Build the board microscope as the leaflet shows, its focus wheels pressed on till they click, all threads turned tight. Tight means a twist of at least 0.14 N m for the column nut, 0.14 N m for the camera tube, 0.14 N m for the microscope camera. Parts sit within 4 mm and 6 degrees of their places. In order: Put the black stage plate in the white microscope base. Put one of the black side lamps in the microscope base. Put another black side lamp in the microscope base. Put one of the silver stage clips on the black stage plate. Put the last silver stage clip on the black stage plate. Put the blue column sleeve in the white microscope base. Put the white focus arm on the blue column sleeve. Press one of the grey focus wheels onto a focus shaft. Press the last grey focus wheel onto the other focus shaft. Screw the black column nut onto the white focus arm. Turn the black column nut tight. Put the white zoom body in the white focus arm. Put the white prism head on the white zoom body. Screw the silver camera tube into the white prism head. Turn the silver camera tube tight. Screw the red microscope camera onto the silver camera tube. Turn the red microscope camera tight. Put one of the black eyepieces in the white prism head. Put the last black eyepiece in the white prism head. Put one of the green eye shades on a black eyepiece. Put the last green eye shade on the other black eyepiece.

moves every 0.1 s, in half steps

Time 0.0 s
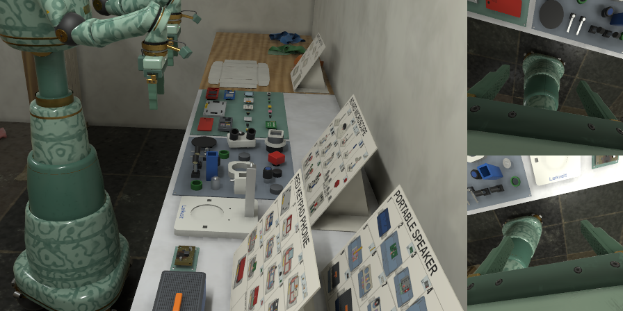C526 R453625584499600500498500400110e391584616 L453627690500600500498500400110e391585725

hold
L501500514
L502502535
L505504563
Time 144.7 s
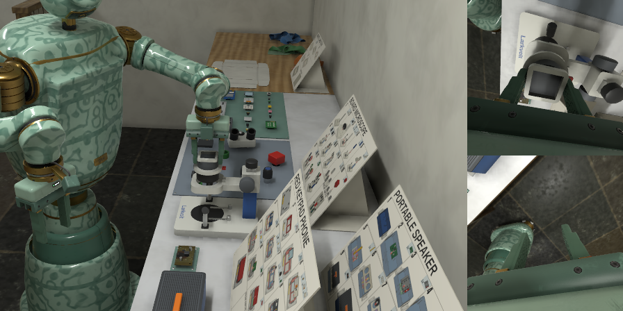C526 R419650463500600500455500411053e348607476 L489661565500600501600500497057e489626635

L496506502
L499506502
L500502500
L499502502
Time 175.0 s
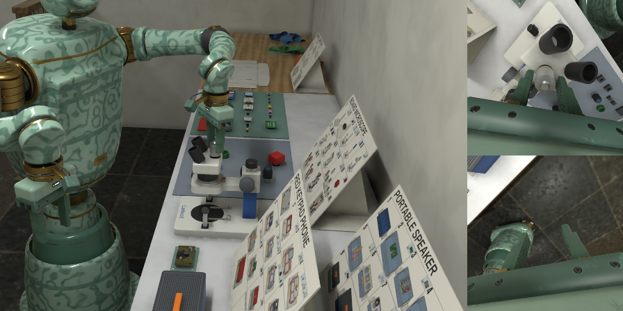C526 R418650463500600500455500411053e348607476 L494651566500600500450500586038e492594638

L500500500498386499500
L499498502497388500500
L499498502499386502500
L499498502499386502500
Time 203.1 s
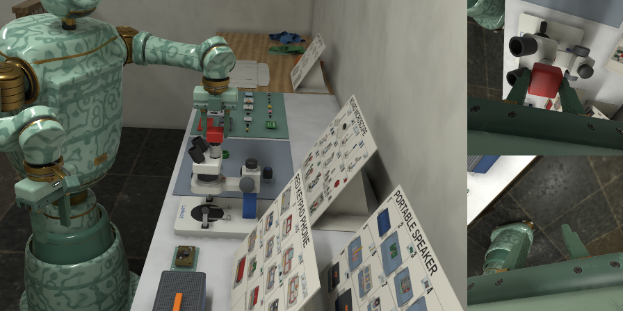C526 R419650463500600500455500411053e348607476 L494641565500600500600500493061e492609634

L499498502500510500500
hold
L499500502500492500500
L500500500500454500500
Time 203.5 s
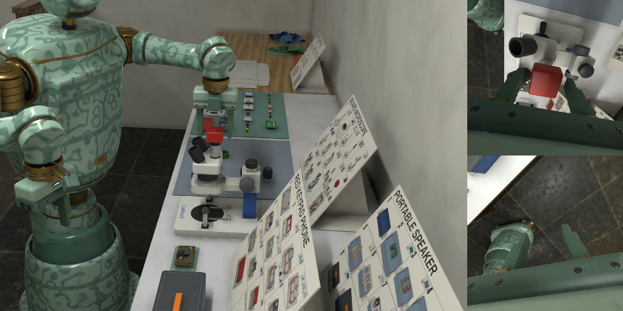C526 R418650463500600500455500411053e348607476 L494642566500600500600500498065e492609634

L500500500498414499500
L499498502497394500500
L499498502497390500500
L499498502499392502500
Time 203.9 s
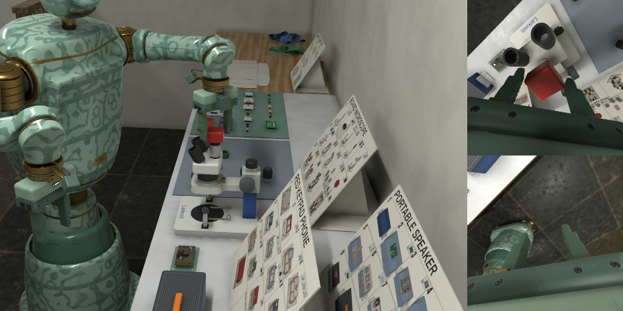C526 R418650463500600500455500411053e348607476 L494642566500600500572500569065e492602637

L498498499499390502500
L498498499500390500500
L499498502500390500500
L499498502499392502500
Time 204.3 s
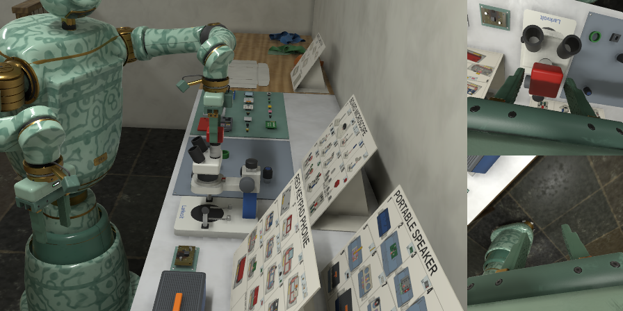C526 R418650463500600500455500411053e348607476 L494642565500600500498500600065e492593638

L500498500499392502500
L500498500500392500500
L500498500500392500500
L499498502498392499500
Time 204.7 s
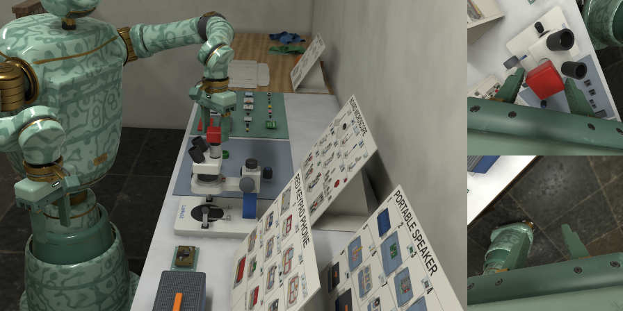C526 R418650463500600500455500411053e348607476 L494642565500600500433500574065e490585638

L499498502497392500500
L499500502499390502500
L500500500499390502500
L500498500500392500500
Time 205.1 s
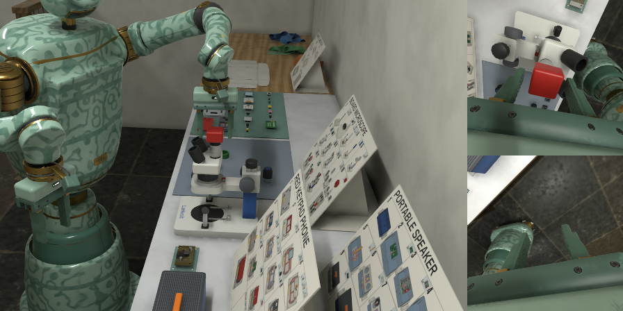C526 R418650463500600500455500411053e348607476 L494642565501600500400501491065e487578637

L499498502500392500500e478460489
L499498502499390502500e485474496
L499498502497392500500e494488498
L502498501498390499500e498496499
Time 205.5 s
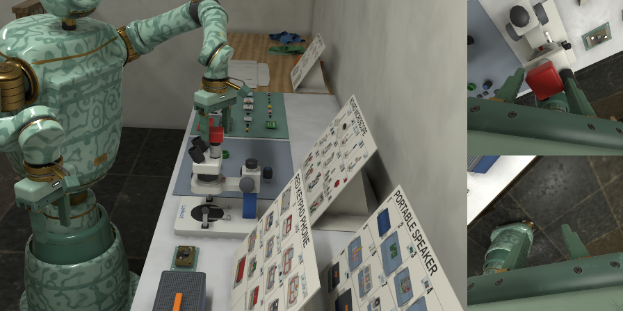C526 R418650463500600500455500411053e348607476 L494642565501600500431501427065e484572636

L499498502500394500500e498498499
L499500502499416502500e502502501
L500500500499442502471
L500498500500470500500e500502503
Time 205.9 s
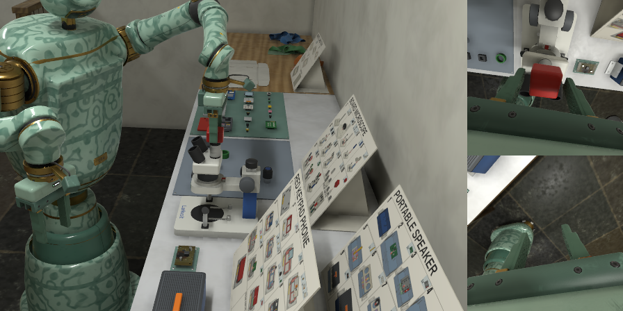C526 R419650463500600500455500411053e348607476 L494642565500600500491500400048e484572636

hold
hold
L499498502500500500500
L499498502500500500492
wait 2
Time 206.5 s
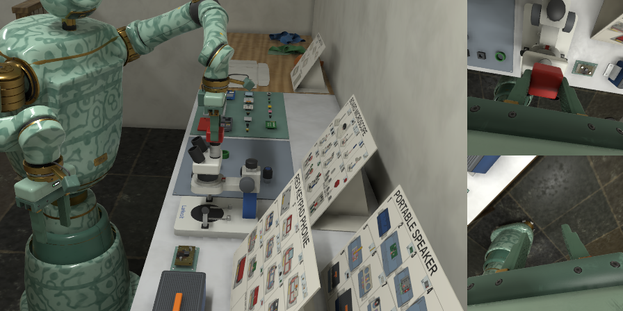C526 R418650463500600500455500411053e348607476 L494642565500600500492500400043e484572636

L500498500500546500500
L500498500500592500500
L499500502500608500500
L499498502501608498500
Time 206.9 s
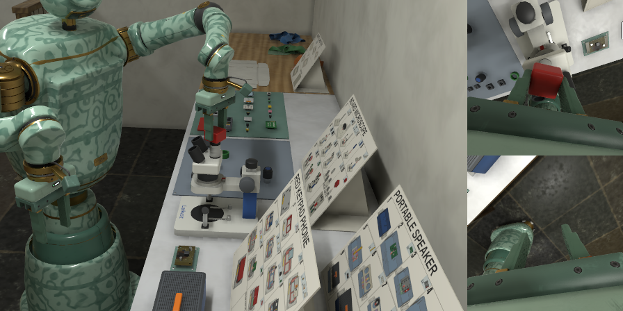C526 R418650463500600500455500411053e348607476 L494642565500600500434500425043e487578637

L499500502501608498500
L500500500500610500500
L500498500500610500500
L499500502500608500500
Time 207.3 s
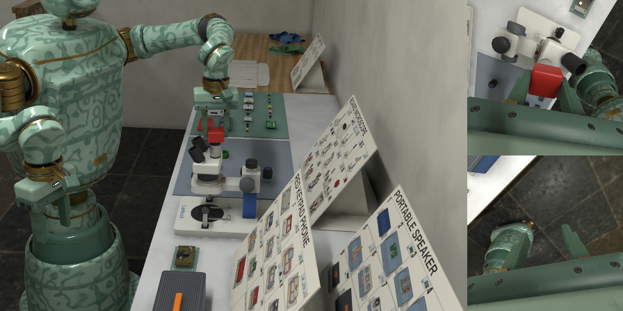C526 R418650463500600500455500411053e348607476 L494642565500600500400500498043e490586638

L499500502501608498500
L499500502501610498500
L499500502501610498500
L500500500500608500500
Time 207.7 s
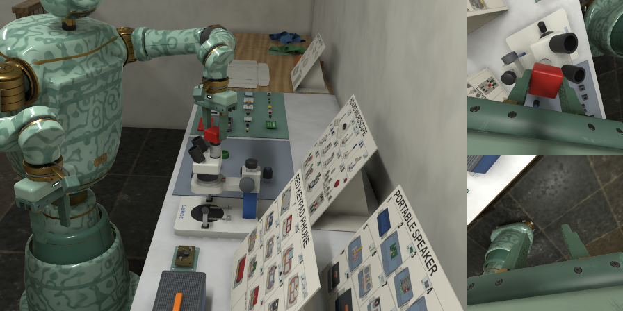C526 R418650463500600500455500411053e348607476 L494642565500600500431500572043e492594638

L500500500500608500500
L499500502501608498500
L499500502501610498500
L499500502500610500500
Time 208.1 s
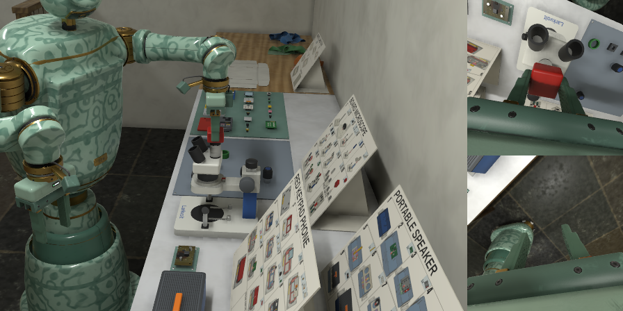C526 R418650463500600500455500411053e348607476 L494642565500600500505500600043e492602636

L500498500500610500500
L500498500500610500500
L500500500500608500500e497524495
L499500502500608500500e498510496
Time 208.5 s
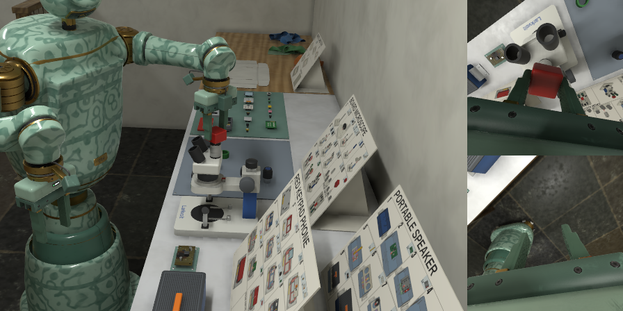C526 R418650463500600500455500411053e348607476 L494642565500600500577500564043e492608634

L499500502501608498500e499506502
L500498500500606500500e500500500
L500498500500584500500e500498500
L500498500500558500522
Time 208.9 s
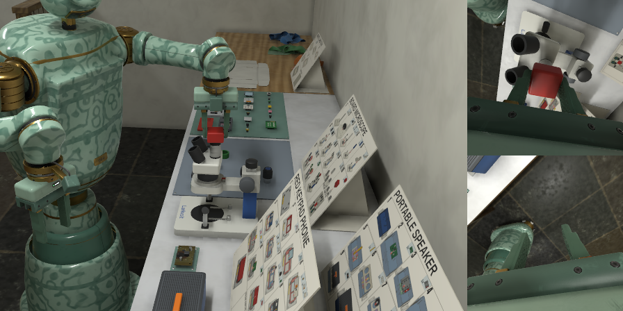C526 R419650463500600500455500411053e348607476 L494642566500600500600500500043e492609634

L499498502500530500500
L499500502500510500500
hold
L500498500500492500500
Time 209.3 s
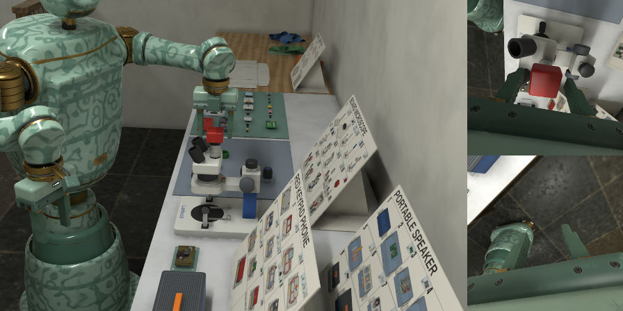C526 R418650463500600500455500411053e348607476 L494642566500600500600500492065e491610634

L500498500500454500500
L497498500498414499500
L499498502498394499500
L499498502499390502500
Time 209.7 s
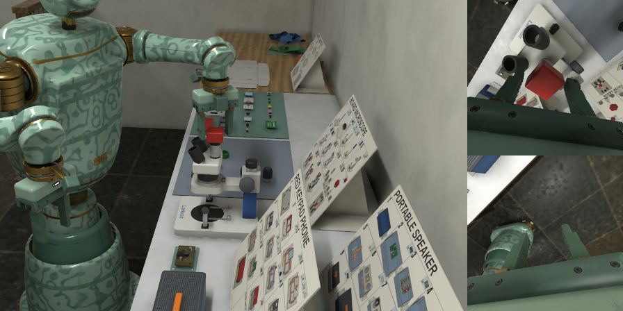C526 R418650463500600500455500411053e348607476 L494642566500600500585500553065e492604636

L500498500499390502500
L500498500497390500500
L499498502498392499500
L499500502500392500500
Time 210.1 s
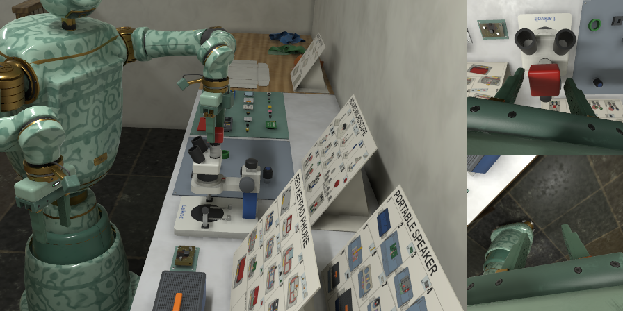C526 R418650463500600500455500411053e348607476 L494642566501600500519500598065e492596638

L498498499499392502500
L498498499499390502500
L499498502499392502500
L499498502500392500500
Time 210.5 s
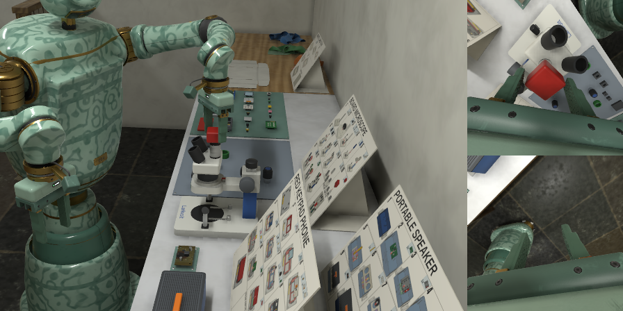C526 R418650463500600500455500411053e348607476 L494642565500600500449500586065e491588638

L500498500500392500500
L500498500497392500500
L500498500497390500500
L500498503500392500500
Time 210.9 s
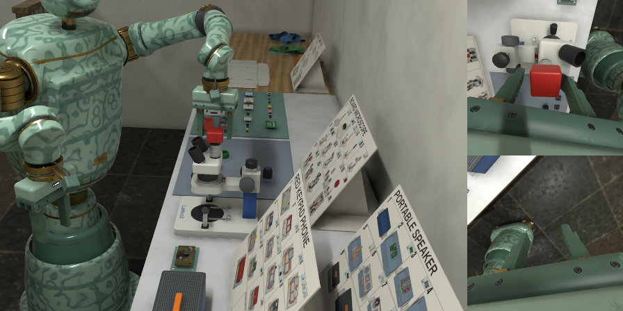C526 R418650463500600500455500411053e348607476 L494642565501600500402501521065e488580638

L499498502500392500500
L499498502499390502500
L499498502499390502500
L500498500499392502500e493488496
